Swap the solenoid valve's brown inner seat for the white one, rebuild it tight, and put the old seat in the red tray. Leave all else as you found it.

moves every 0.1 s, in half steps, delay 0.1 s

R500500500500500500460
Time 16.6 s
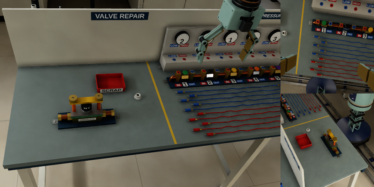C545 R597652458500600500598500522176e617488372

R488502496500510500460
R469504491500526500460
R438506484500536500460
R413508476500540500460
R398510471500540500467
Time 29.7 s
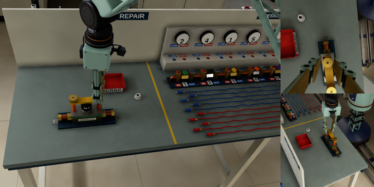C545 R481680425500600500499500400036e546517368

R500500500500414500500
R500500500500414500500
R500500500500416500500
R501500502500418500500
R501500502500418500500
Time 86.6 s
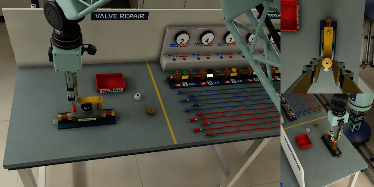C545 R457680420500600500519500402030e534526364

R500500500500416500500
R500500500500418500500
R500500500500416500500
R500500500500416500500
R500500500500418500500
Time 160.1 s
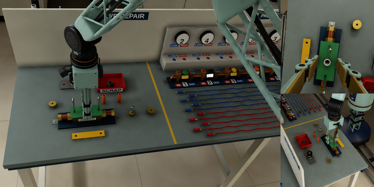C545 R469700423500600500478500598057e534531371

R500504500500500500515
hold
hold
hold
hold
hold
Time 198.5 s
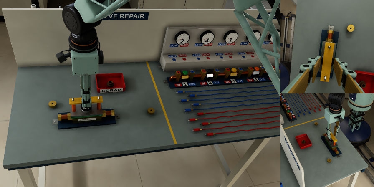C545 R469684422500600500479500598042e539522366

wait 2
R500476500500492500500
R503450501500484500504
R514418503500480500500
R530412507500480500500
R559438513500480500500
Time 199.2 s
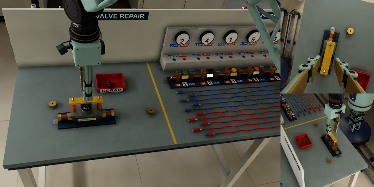C545 R470672423500600501468499595046e543517364

R584482519499480498500
R596530523499480498500
R599554524499482498500
R593568523499482498500
R591572522499480498500
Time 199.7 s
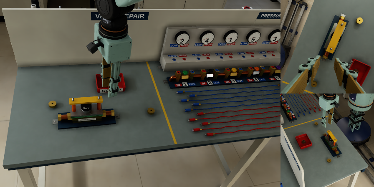C545 R493674428499600500452499588046e555509366

R588572521501480497500
R588572521501480497500
R588572521501480497500
R591572522501482497500
R592566521502482499500
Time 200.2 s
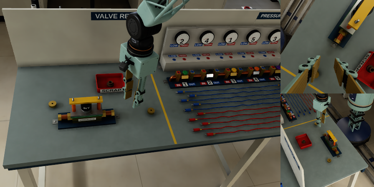C545 R516693434499600500436500577046e561514378

R591560519502482499500
R579540518501480497500
R559524513501482497500
R533510508501488497500
hold
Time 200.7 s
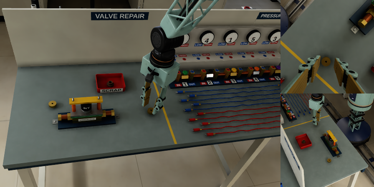C545 R536705438499600499424500565046e569518389

hold
hold
R500516500502482499500
R500532500502462499500
R498534501500452500500
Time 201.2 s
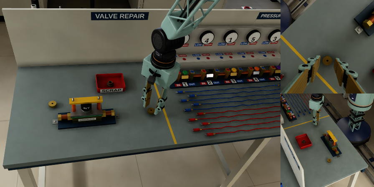C545 R536707438500600500418500558046e569519390

R498520501500456500500
R500508500500472500500
hold
hold
hold
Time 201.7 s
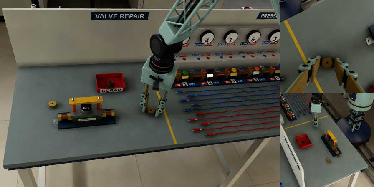C545 R536711438500600500406500535046e567522392

R500500500500500500460
R500500500500500500460
R500500500500500500460
R500500500500500500460
hold
hold
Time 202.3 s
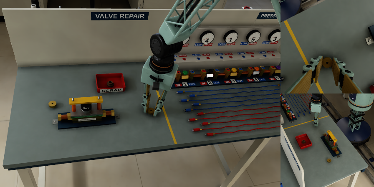C545 R536711438500600500406500535031e567522392

R497488499500492500500
R495468499500476500500
R478442495500466500500
R454422490500462500500
R431416483499462498500
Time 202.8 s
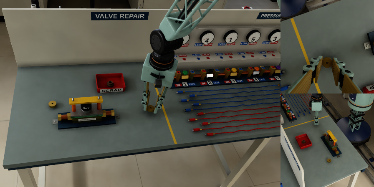C545 R534705438500600500402500521031e568518389

R420424481499462498500
R412434479498460501500
R407440477498460501500
R402446478499462503500
R399454477499462503500
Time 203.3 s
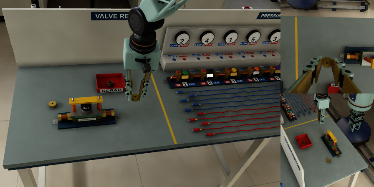C545 R514685433501600500401501486031e562510375

R397460476499462503500
R394466476499462503500
R405476478499462503500
R427486484499460503500
R454494490499470503500
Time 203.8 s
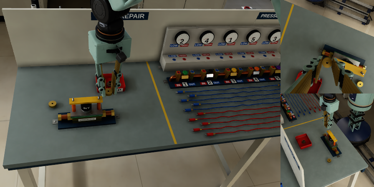C545 R487675427502600500412501452031e551512367

R481500495499486503500
hold
hold
R500498500499500503500
hold
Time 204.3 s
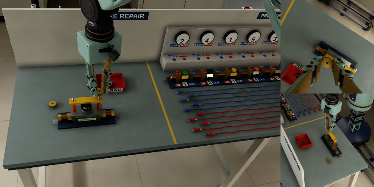C545 R481674426500600500419500441031e549514366

R500500500
hold
hold
R499504498
R498512497
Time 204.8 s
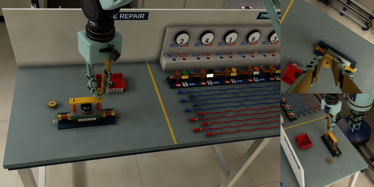C545 R481674425500600500419500441031e549514366

R498520497
R499522498
R499520498
R500514500
R500506500
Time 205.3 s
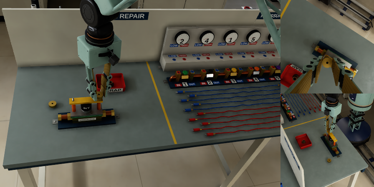C545 R481679425500600500419500441031e547516367

hold
hold
R500502500500534500500
R500502500500568500500
R500502500500584500500
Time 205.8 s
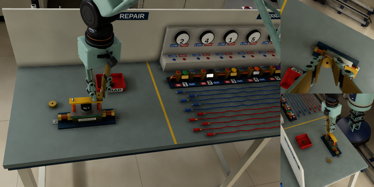C545 R481680425500600500411500454031e547516367

R500502500500586500500
R500502500500586500500
R500502500500586500500
R500502500500586500500
R500502500500586500500
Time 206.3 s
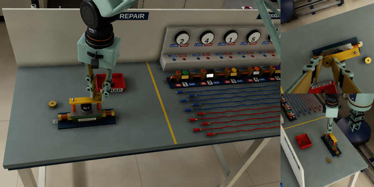C545 R481680425500600500404500530031e547516367

R500502500500586500500
R500502500500586500500
R500502500500586500500
R502502499500586500500
R502502499500584500500
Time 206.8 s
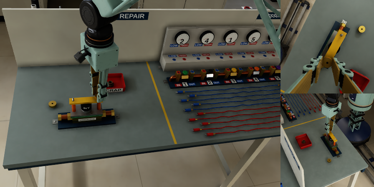C545 R481680425500600500453500588031e547516367

R502502499500584500500
R502502499500586500500
R502502499500586500500
R502502499500586500500
R502502499500584500500
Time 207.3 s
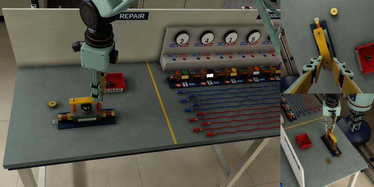C545 R481680425500600500528500596031e547516367

R502502499500584500500
R502502499498586501500
R502502499498586501500
R502502499500586500500
R502502499500586500500
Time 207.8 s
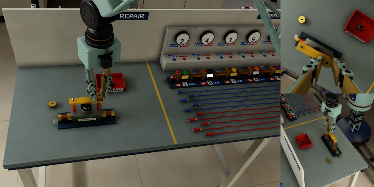C545 R481680425500600500587500549031e547516367

R502502499498584501500
R502502499498584501500
R502502499498586501500
R502502499500586500500
R500502500500586500500
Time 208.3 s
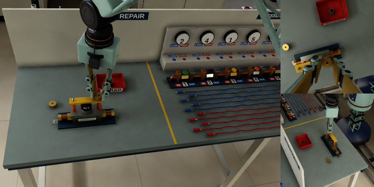C545 R481680425500600500596500474031e547516367

R499502498500584500500
R500502500498584501500
R500502500498586501500
R500502500500586500500
R500502500500584500500
